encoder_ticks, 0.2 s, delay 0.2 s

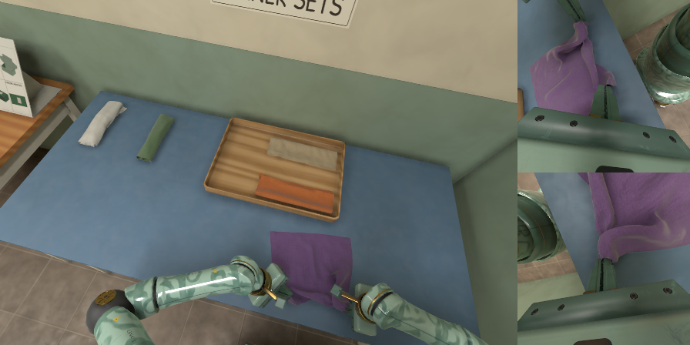R joints 51 28 -69 124 101 -136 43, 341 -91 36, 1 0 -100, 100 0 1, 2. L joints 40 56 -63 128 84 -60 -56, 346 100 40, 6 -65 -76, -75 47 -47, 2. Torso joints 288. Base. Camera 215 200 874, 53 8 -85, 22 -97 5
2625,2369,1261,3461,3203,497,2538,2,2500,2682,1331,3500,3002,1371,1408,2,288,0,0,2048

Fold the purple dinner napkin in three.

2620,2369,1256,3459,3200,500,2537,4,2492,2685,1329,3503,2991,1377,1400,0,288,0,0,2048
